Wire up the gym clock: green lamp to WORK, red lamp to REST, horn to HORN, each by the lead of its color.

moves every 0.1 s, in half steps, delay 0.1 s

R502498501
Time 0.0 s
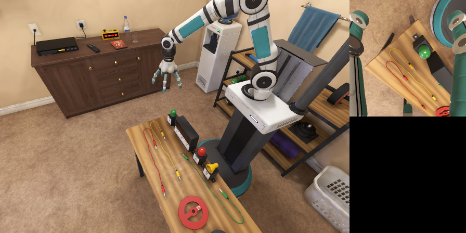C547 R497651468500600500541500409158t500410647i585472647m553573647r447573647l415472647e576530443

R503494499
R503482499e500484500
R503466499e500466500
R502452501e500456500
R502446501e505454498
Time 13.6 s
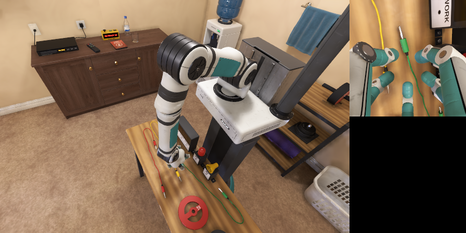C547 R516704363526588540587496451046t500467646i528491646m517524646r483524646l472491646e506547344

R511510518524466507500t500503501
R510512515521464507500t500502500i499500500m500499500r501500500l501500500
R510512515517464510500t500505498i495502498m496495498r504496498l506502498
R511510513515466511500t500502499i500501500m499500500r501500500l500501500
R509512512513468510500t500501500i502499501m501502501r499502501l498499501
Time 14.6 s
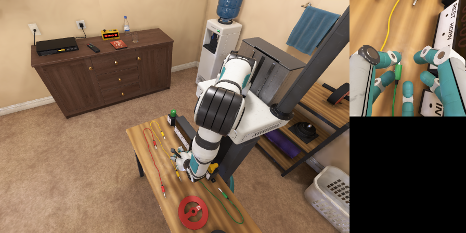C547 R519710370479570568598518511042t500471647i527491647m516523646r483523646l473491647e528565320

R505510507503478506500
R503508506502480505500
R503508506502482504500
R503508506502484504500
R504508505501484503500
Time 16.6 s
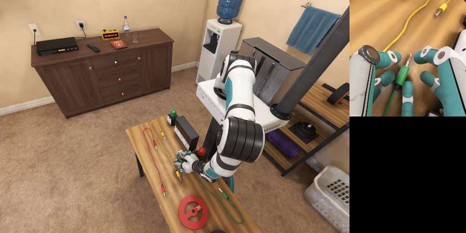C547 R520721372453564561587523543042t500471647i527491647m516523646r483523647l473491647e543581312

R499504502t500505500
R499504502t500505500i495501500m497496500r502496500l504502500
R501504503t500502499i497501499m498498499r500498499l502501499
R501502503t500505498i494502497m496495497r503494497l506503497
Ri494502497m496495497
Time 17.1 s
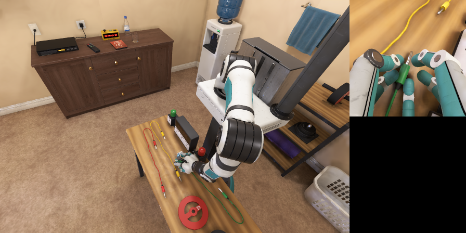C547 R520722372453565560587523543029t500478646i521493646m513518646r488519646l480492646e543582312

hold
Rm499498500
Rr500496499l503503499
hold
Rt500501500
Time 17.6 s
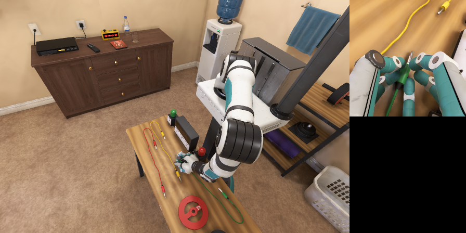C547 R520722372453564561587523543022t500481645i516495644m510514644r490518645l482492645e543582312

hold
Rt500497502i505499503m502504503r497500502l497501502
R501498503499502502500m502503502l496502502
R500494504500504500500i504499502r497499501
R496490507500510500500r497498501l498503501
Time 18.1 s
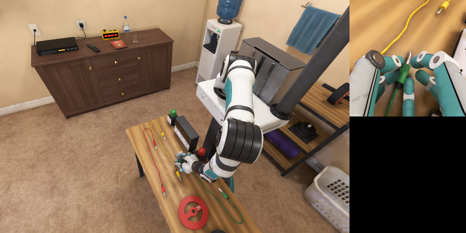C547 R520722372453564561588524542026t500479646i520494646m512517646r488519647l480492647e543582312

R493484512500516500500
R490480517500522500500l500502499
R487476527500530500500r499497499l501502499
R480474535500534500500r500497499l501502498
R475476541500534500500r500496499l502502499
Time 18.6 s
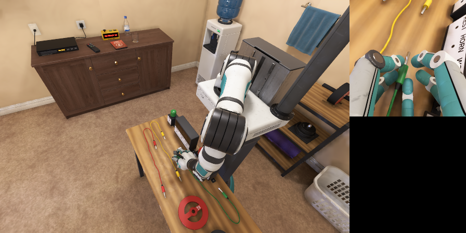C547 R518717377467564569594523523028t500479647i521494646m512517646r486519648l477493648e533577316

R473480547500534500500r500496498
R471482550500536500500r501496498l503503499
R470484552500536500500
R469486554501534503500l503503498
R468488556502534501500l503503498
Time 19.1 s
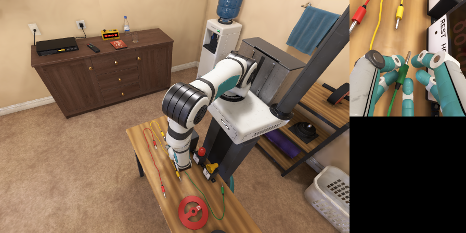C547 R510712390492565576597523490027t500479647i521494646m512517646r487518647l478493647e509571331

R466490556500534500500
R465492558500534500500l503504499
R468496560500534500500r500496499
R468498560500534500500r500496498
R468498560502534501500r499495498
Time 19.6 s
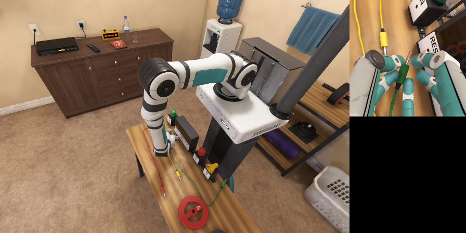C547 R502710405517565574588523459027t500479647i521494646m512517646r488518647l479493647e490568355

R466498559501534503500l502504498
R468500560499534502500
R471502559500534500500
R475502557500534500500
R477504553500536500500r499495499
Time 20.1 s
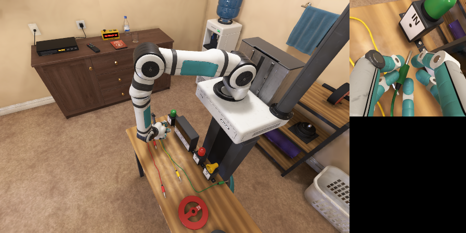C547 R494711421541565565570523433027t500479647i521494646m512517646r488518646l479493646e480569380

R479506553502536501500
R483506550502534501500
R485506547500534500500
R490508542500532500500
R495508534500530500500r498494499l502505499
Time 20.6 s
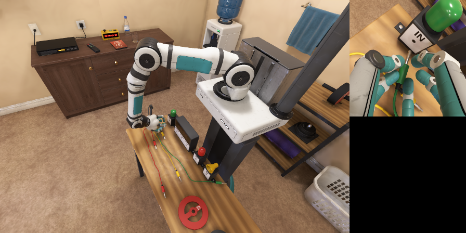C547 R489713434560564548544523413027t500479647i521494646m512517646r488518647l480493646e478573401

R500506525500526500500
R502504517500518500500r499494498
R501502510502512501500
hold
hold
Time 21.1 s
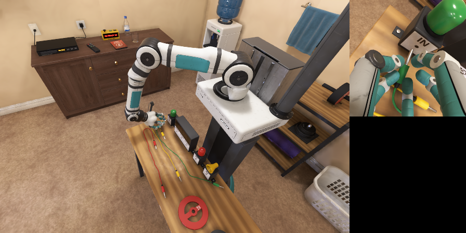C547 R489714439568564536527524407026t500479647i521494646m512517646r487517647l479494647e479577411

Rl503503498
hold
hold
R504498498
Rr499496499
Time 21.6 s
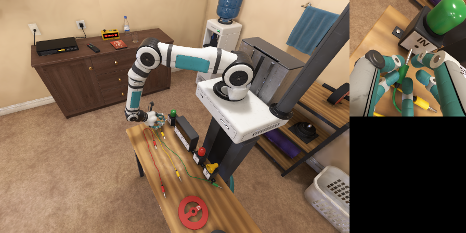C547 R489714439568564536527524407026t500479647i521494646m512517646r487516646l479494647e479577411

hold
Rr499497499l504503498
hold
hold
hold
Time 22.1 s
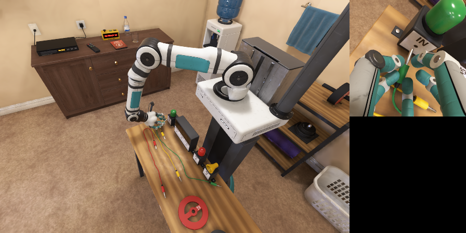C547 R489714439568564536527524407026t500479647i521494646m512517646r488517646l480494646e479577411

hold
Rl503503499
Rr499498499
hold
hold
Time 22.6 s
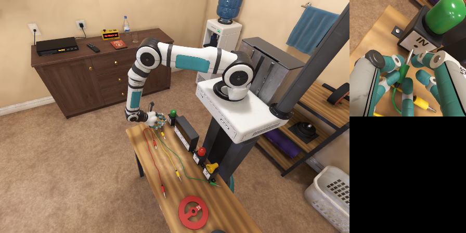C547 R489714439568564536527524407026t500479647i521494646m512517646r487517646l480494647e479577411

Rl502502499
hold
hold
Rr499498500
Rr500501501l499499500
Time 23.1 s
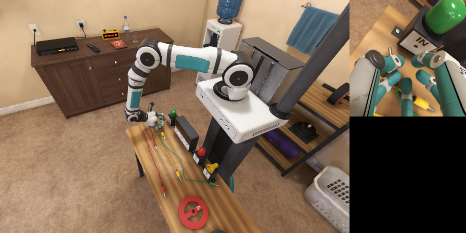C547 R489714439568564536527524407026t500479647i521494646m512517646r486515646l482496646e479577411

Rr501502501l498498501
hold
hold
hold
hold
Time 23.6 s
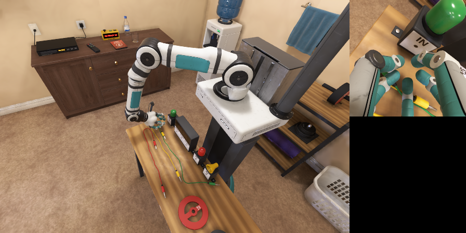C547 R489714439568564536527524407026t500479647i521494646m512517646r487517647l480494647e479577411

hold
hold
hold
hold
R506496501499498502500
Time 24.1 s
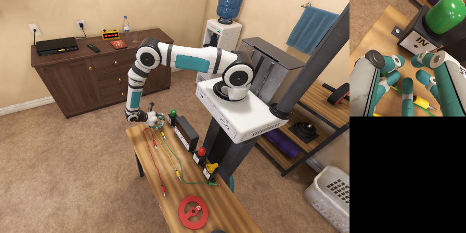C547 R489714439568564536527524407026t500479647i521494646m512517646r487517647l480494647e479577411

R511494504
R513492505498496503500
R511492504498496503500
R511494504
R511496504
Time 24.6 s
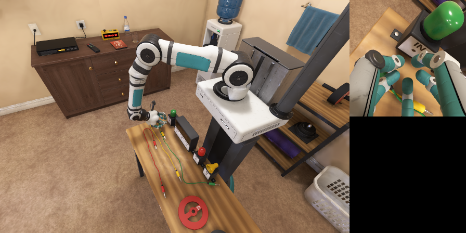C547 R491713440565566537529523407026t500479647i521494646m512517646r487517647l480494647e479574412

R510498506
R510498506
R511498504
R508498502
R505498503
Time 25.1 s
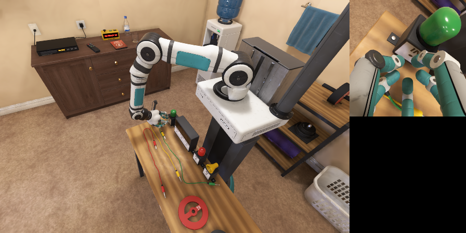C547 R494713441565566537529523407026t500479647i521494646m512517646r487517647l480494647e479573413

R505496503t500498500i501499500m501502500r499502500l498499500
R507496504i502499500m502502500
R508496502i501499500m501501500
R506496501t500497500i503499500m502503500r498503500l497499500
R506496501t500499500i502500500m501502500r499501500l498499500
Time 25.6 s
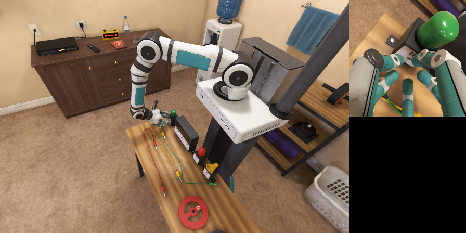C547 R495712442565566537529523407030t500477647i522493646m513518646r486519647l478493647e480572414

R503496502501500498500t500496500i504499500m503504500r497504500l495498500
R502498501502500497500t500499500i502499500m501501500r499501500l498499500
R501498498505500491500t500496500i504498500m503503500r497504500l496499500
R499498497507500488500t500495500i504498500m503504500r497504500l496499500
R498498499505500491500t500496500
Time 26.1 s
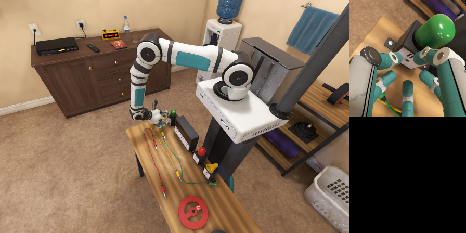C547 R495712442568562539530524408040t500472647i526491646m516522646r484523646l474491647e479574413

hold
hold
hold
R500496500500492500500t500501500l501500500
R500496500500484500500t500504498i496502498m497496498r503496498l506502498
R499496497499478502500t500502500i500501500m499500500r501499500l501500500
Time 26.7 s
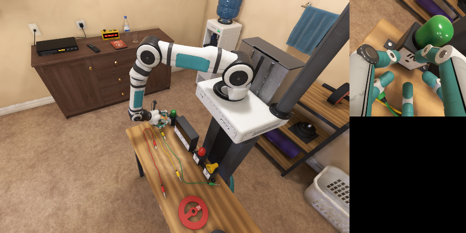C547 R495711442569559541533525409046t500469647i529490646m519525646r482525647l471491647e479576412

R497496498499472502500t500501500i500501500m499500500r501499500l501500500
R497496498499468502500t500503499i496501499m498497499r503496499l504501498
R495498497499466502500t500499501i500500501m500499501r500500501l499500501
R494498499499466502500t500499501l498500501
R491500500499466502500t500498501m501501501
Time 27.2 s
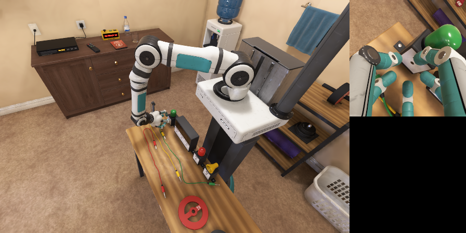C547 R493711442555561557556525421039t500473646i526492645m516522645r484522646l475492645e478573404

R491500500499466502500
R493502501497464501500
R493502501497464501500
R492504498499466502500
R492504498499466502500
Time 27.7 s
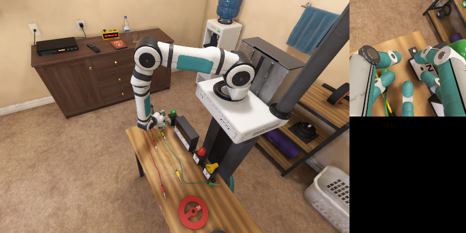C547 R490711442533562571578524443042t500471647i528491647m517523646r483523647l472491647e478571398

R491504500497466501500
R493504501497466501500
R495506502499466502500
R496506500499470502500
R498504499497474501500
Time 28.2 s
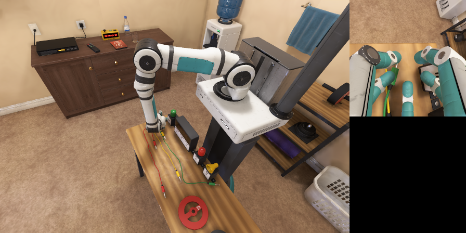C547 R487713442508563577592524470042t500471647i528491647m517523646r483523647l472491647e478571394

R500504500497480501500
R499502502500486500500
R502500501500492500500
hold
hold
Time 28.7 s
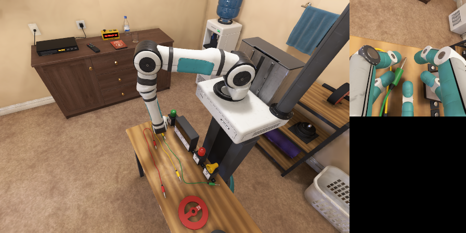C547 R486714442496564576596524486042t500471647i528491647m517523646r483524647l472491647e478573393

hold
hold
hold
R500500504
hold
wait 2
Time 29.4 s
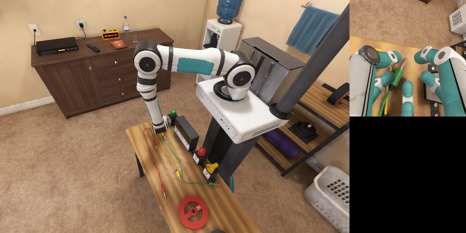C547 R486714442495564576596524486042t500471647i528491647m517523646r483524647l472491647e478573394

R502506501500502500500
R502514501500504500500
R502518501
R502518501500502500500
R502516501
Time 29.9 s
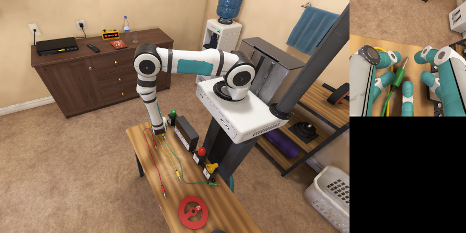C547 R486718442497564576596524484042t500471647i528491647m517523646r483524647l472491647e478575394

R499510502
R497504501
R493500501
R488498500
R484498500
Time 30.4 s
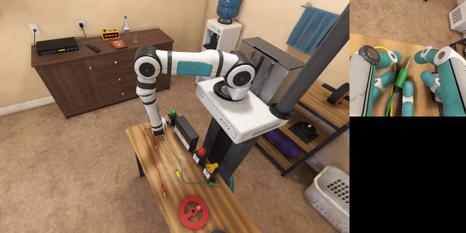C547 R484720442497564576596524483042t500471647i528491647m517523646r483524647l472491647e478578394

R481498501
R481500501
R487500499
R493498501
R504498500
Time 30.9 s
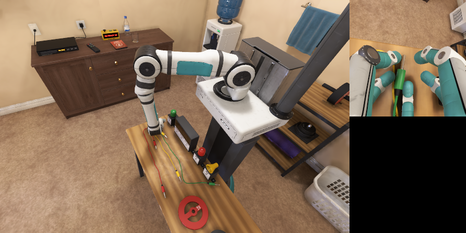C547 R480720442498564576596523483042t500471647i528491647m517523646r483524647l472491647e478578394

R518498501
R525498500
R526496499
R518492496
R505488496
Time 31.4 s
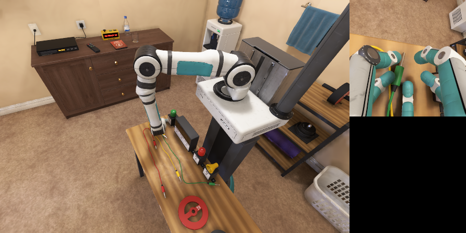C547 R484719442497564576596524483042t500471647i528491647m517523646r483524647l472491647e478577394

hold
R500496500
R502498501
hold
R502500501500498500500
R498502499500488500500
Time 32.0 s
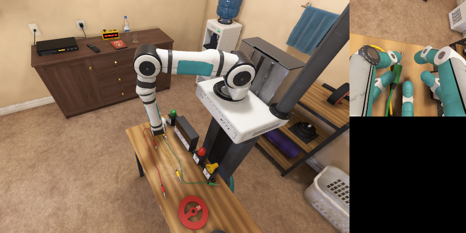C547 R484718441497564576596524484042t500471647i528491647m517523646r483524647l472491647e478576393

R496504500500480500500
R497508501500476500500
R497512501500476500500
R500514500499486502500
R500510500499494502500t500502500i498500500m499499500r501498500l502500500
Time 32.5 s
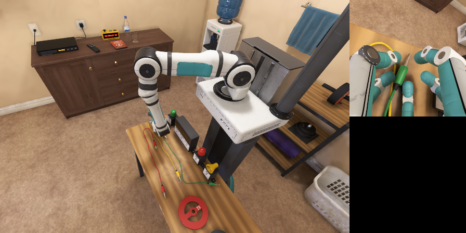C547 R483720441484564575597523501042t500471647i528491647m517523646r483524647l472491647e478579394

R500506500t500506500i495501500m497496500r503495500l505501500
R501506503r502495500l504502500
R501506503t500505500i495502500m497496500r502496500l504502500
Rt500502499i498501499m499498499r501498499l501501499
Rt500505497i493502497m496495497r503494497l505503497
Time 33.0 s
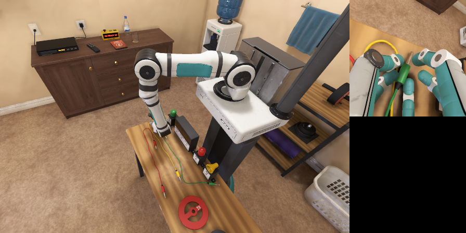C547 R483722441482565574597524503030t500477647i522493647m514519647r488519647l479492646e478581394

R501502503i494502497m496495497r503494497l505503497
Rt500504499r502494498l504503498
R502500501
Rm500499500
hold
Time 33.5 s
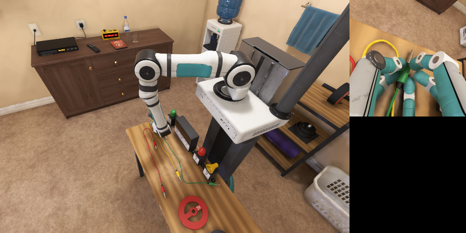C547 R483722441482565574597524503020t500483645i516495644m510514644r491517645l482491644e478581394

Rt500496502i504499503m502503503r495501502l497503503
R500494500500504500500l496503503
R500488500500508500500r494501501l496504502
R502482501500516500500r496499501l498504501
R503476499500522500500
R501470498500528500500r499497500
